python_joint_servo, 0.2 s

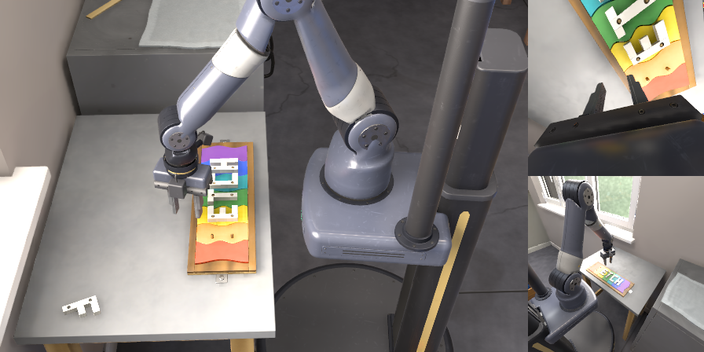R joints -18 34 105 1 41 -65, 422 119 915, 0 2 -100, -99 15 0, 42. Torso joints 537. Base. Camera 174 1019 1921, 7 -71 -70, -100 -9 0
arm.servo_j([-0.307, 0.594, 1.826, 0.024, 0.712, -1.134])
arm.gripper.move(0.042)
torso.move(0.537)
base.move(0.000, 0.000, 0.000)

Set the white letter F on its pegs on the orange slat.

arm.servo_j([-0.372, 0.669, 1.685, 0.044, 0.753, -0.866])
